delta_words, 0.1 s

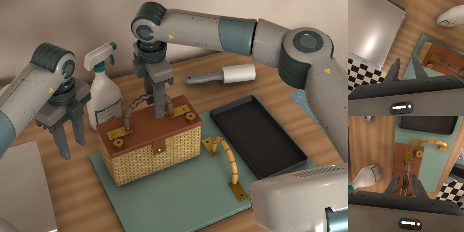R -63 987 969, 0 100 0, 43 0 -90, 42. L -253 984 834, 0 100 -1, 56 0 83, 42. Base. Camera 2018, -1 73 69, 100 2 0

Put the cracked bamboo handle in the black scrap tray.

R left 17 up 2 near 9 tipaway 0 L right 0 B500500500
